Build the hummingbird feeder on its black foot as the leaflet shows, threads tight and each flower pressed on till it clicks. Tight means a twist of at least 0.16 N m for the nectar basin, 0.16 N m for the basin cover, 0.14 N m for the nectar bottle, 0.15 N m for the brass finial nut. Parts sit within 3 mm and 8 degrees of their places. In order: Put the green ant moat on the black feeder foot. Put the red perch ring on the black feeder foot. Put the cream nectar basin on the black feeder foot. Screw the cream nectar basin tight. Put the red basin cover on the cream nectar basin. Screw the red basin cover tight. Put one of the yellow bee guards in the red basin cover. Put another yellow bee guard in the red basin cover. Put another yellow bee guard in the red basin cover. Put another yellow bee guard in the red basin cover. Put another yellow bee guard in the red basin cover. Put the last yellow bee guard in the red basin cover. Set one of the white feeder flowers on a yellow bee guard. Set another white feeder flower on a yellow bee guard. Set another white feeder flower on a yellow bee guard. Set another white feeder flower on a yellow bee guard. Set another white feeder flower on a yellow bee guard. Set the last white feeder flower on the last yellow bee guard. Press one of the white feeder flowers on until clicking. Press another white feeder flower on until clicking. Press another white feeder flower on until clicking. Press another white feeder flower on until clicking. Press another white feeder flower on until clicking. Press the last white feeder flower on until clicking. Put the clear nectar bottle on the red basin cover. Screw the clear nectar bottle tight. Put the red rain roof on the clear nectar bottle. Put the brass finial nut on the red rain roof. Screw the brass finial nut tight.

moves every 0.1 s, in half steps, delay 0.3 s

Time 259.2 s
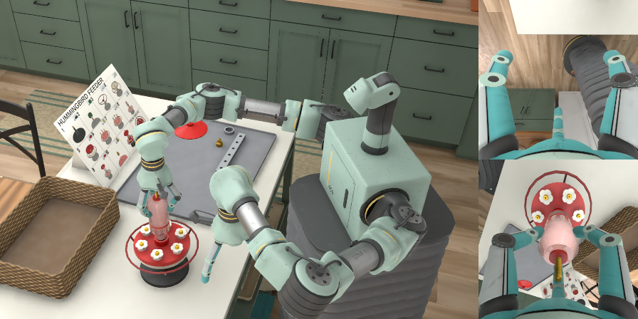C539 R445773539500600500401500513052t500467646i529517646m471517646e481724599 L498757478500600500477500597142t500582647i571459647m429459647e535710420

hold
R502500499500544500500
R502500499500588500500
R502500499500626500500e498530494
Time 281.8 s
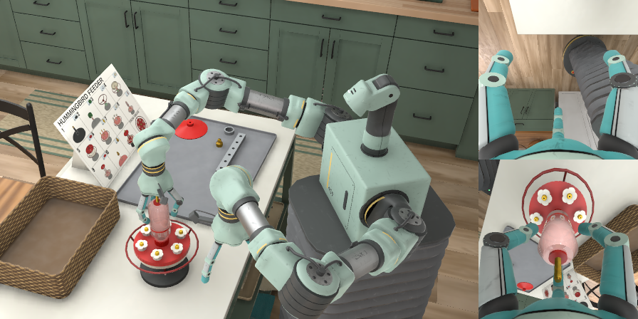C539 R445777539500600500401500514071t500457646i538522647m462522647e483713599 L498757478500600500477500597142t500582647i571459647m429459647e536711420

Rt500508501i493496500m507495500
Rt500501500i498499499m502498499
Rt500507499i491494498m509494498
Rt500505500i495497500m505498500
Rt500504500i496498500
Rt500499501i501501501m503499501
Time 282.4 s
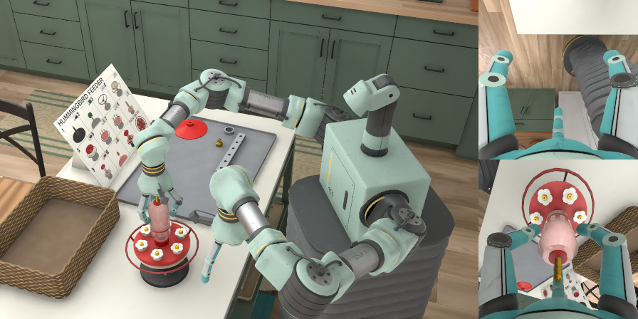C539 R445777539500600500401500513063t500461647i534520647m465520647e483713599 L498757478500600500477500597142t500582647i571459647m429459647e536711420

Rt500504499i494497499m505497499
Rt500511497i486492495m513492495
R503498501t500517494i479488491m520488491
Rt500516495i480488492
R503498501500522500500
R503498501500562500500
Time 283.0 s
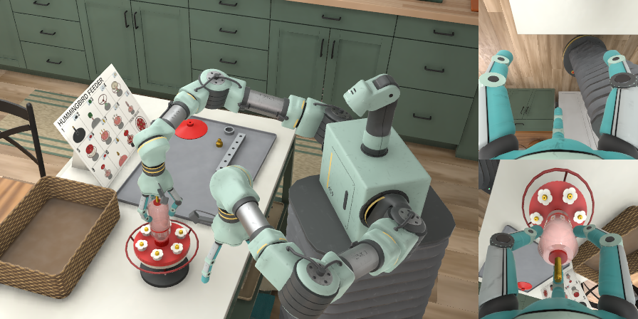C539 R445777539500600500401500514052t500465646i529517646m471517646e483713599 L498758478500600500477500597142t500582647i571459647m429459647e536711420

R503500501500602500500
R503500501500626500500
R503498501500634500500
R503498501500634500500e492526496
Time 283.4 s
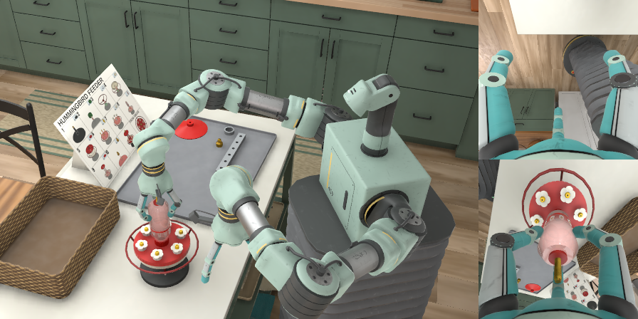C539 R445777539500600500405500531051t500465646i529517646m471516646e483713599 L498757478500600500477500597142t500582647i571459647m429459647e536711420

R503498501500634500500
R503500501500636500500
R503498501500636500500
R503498501500636500500
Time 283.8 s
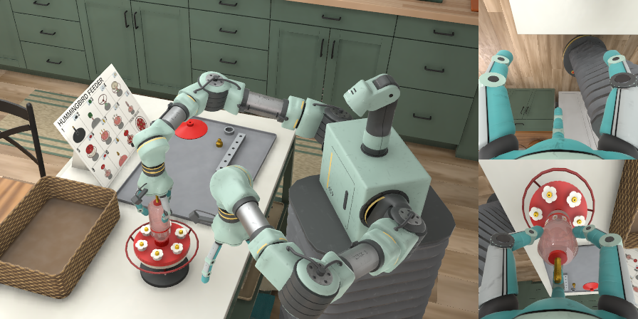C539 R445777539500600500451500587051t500465646i529517646m471516646e483715599 L498757478500600500477500597142t500582647i571459647m429459647e536711420

R502498499500636500500
R502498499500636500500
R503498501500636500500
R501498502500634500500
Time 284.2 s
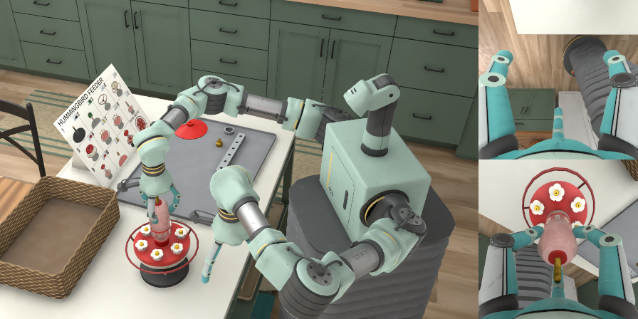C539 R446777539500600500526500597051t500465646i529517646m471516646e482719600 L498757478500600500477500597142t500582647i571459647m429459647e536711420

R501498502500634500500
R501498502502636499500
R501498502500636500500
R501498502500636500500
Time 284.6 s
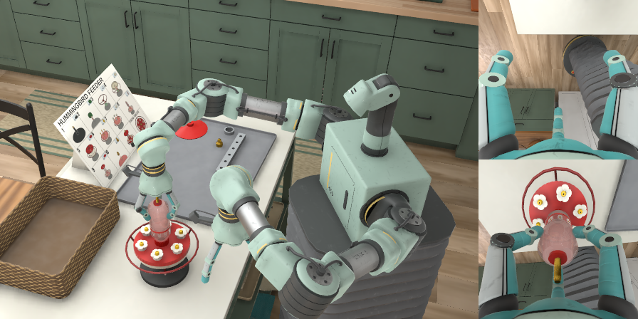C539 R446777539500600499586500552051t500465646i529517646m471516646e482721600 L498758478500600500477500597142t500582647i571459647m429459647e536711420

R501498502500636500500
R501498502500636500500
R501498502500636500500e494532489
R501498502500634500500
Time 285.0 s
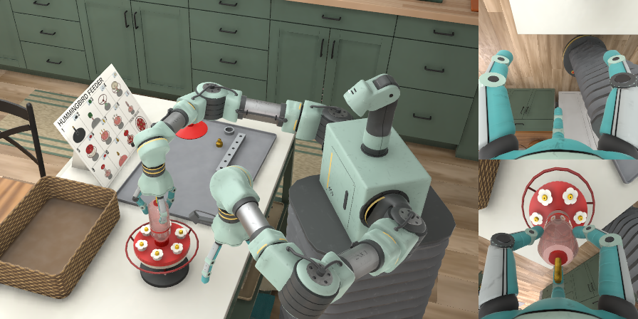C539 R446777539500600500597500478051t500466646i529517646m471517646e481724600 L498758478500600500477500597142t500582647i571459647m429459647e536711420

R503498503500622500500
R503498503500602500500
R503498503500582500500
R503498503500570500500
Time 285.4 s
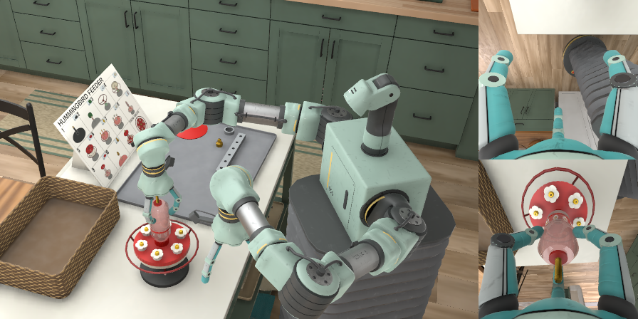C539 R445778539500600500555500416051t500466646i529517646m472517646e481729600 L498757478500600500477500597142t500582647i571459647m429459647e536710420

R503498503500566500500
R503498503500566500500
R503498503500554500500i479491492m516486493
R503498503500536500500
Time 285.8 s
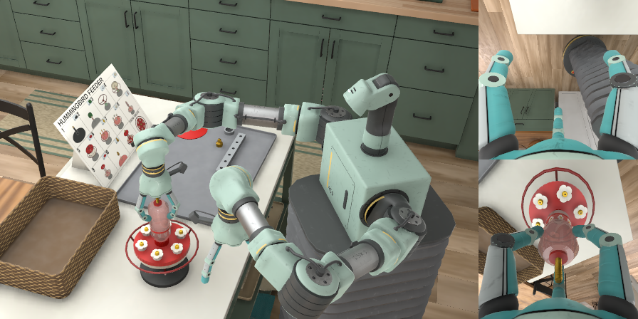C539 R445778539500600500510500400051t500466646i530516646m473518646e480731599 L498758478500600500477500597142t500582647i571459647m429459647e536710420

Ri476494492m514483493
Ri475496492m513481493
Ri474498492m512480493
hold
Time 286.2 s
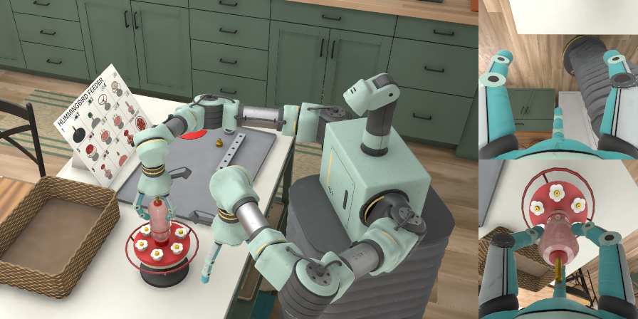C539 R445778539500600500483500402051t500466646i532513646m475521645e480733599 L498758478500600500477500597142t500582647i571459647m429459647e536710420

Rt500511497i481495494m512487495
R503496501t500504499i493499499m503494499
Rt500499500i501500500m499500500
R503494501t500498500i502501500m498501500
Rt500497500i502502500m497501500
R503494501t500496500i503502500m496501500
R503492501t500492500i505506500m490501500
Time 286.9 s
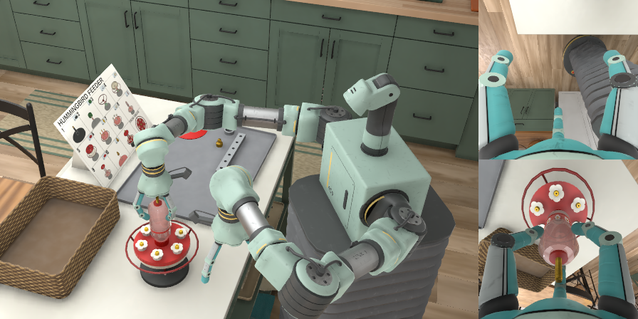C539 R445778539500600500482500402053t500465646i533513646m474522646e480733599 L498758478500600500477500597142t500582647i571459647m429459647e536710420

R504480501i504507500m491500500
R504464501
R504446501m496499501
R503428501i500502501
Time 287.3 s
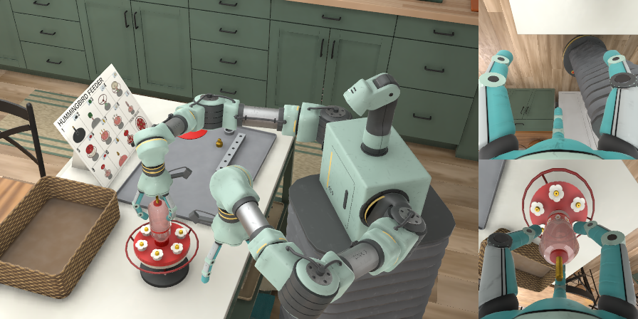C539 R445777539500600500481500402062t500461646i536515646m470524646e480733599 L498757478500600500477500597142t500582647i571459647m429459647e536710420

R503412501t500499501
R503402501i500501500
R503414501m500499500
R503436501
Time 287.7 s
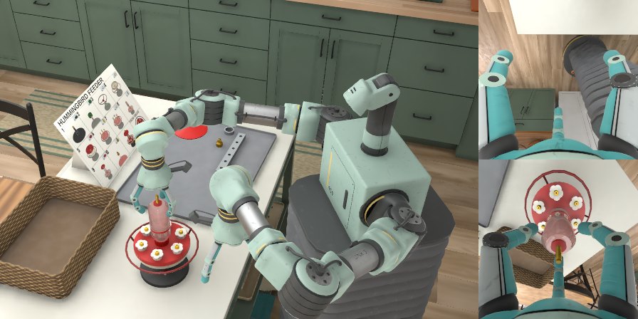C539 R445770539500600500481500402072t500456646i539521646m462523647e481728598 L498758478500600500477500597142t500582647i571459647m429459647e536710420

R503464501
R503482501
hold
hold
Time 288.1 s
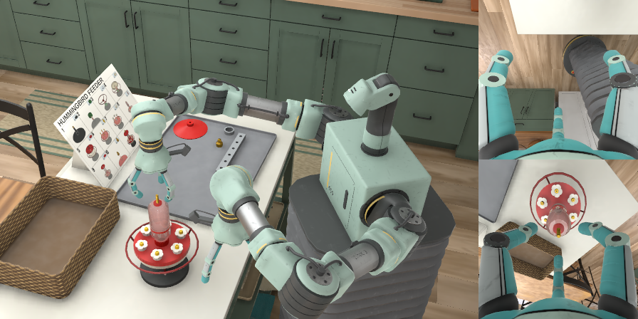C539 R445756539500600500480500402073t500455647i539522646m461522647e482717596 L498757478500600500477500597142t500582647i571459647m429459647e536710420

hold
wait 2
B499498502
B497497503
B496496504
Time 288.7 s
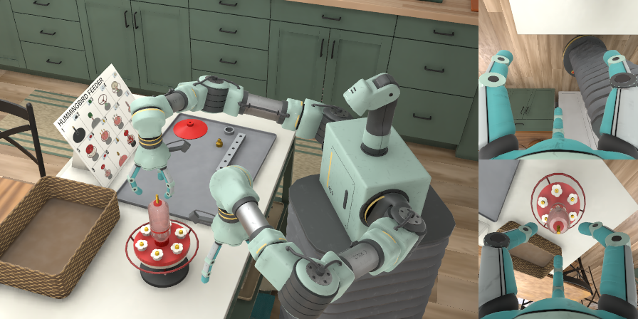C539 R445754539500600500481500402073t500455647i539522646m461522647e482716596 L498758478500600500477500597142t500582647i571459647m429459647e536710420

B495495505
B495494506
B494494507
B494493508
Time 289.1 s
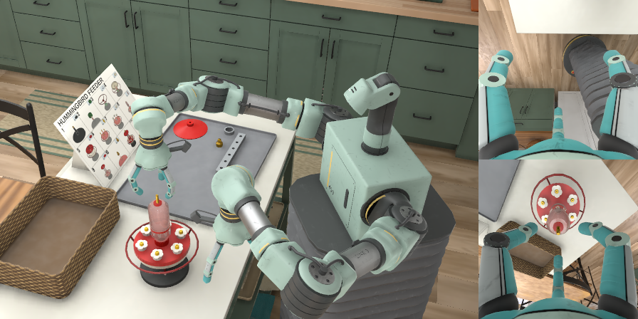C539 R446754539500600500481500402073t500455647i539522646m461522647e483716596 L499758478500600500476500597142t500582647i571459647m429459647e537710421

B493492509
B493492509
B493492508
B493492508
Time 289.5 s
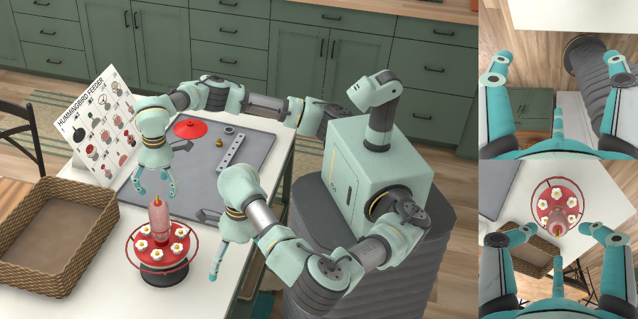C539 R448754539500600500484500401073t500455647i539522646m461522647e483716597 L502757480500600500474500597142t500582647i571459647m429459647e541710423

B493492509
B493492508
B493493507
B494494507
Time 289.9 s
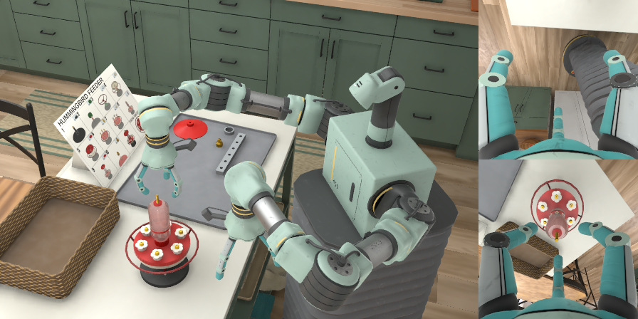C539 R450754540500600500486500401073t500455647i539522646m461522647e484716599 L505757482500600500472500596142t500582647i571459647m429459647e546710426

B495495506
B496495505
B497496504
hold
